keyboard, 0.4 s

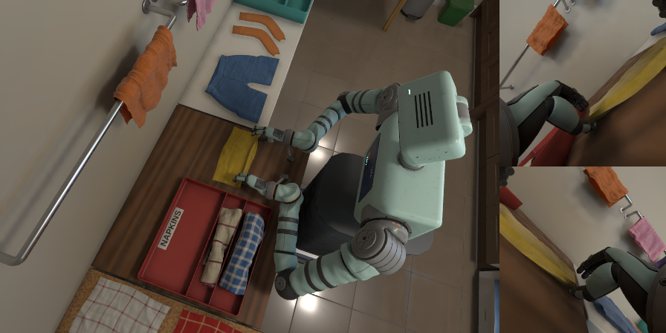R 111 997 534, -64 74 21, -70 -67 24, 25, tips 13 20 104, 18 58 106, 3 58 106. L 46 998 340, -64 74 21, 71 67 -23, 26, tips 13 -20 104, 18 -58 105, 4 -58 105. Base. Camera 1024, 8 92 37, 100 -8 0

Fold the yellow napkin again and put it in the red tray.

R> d13 r4 s5 l1 L> d12 r3 s3 l1 x1
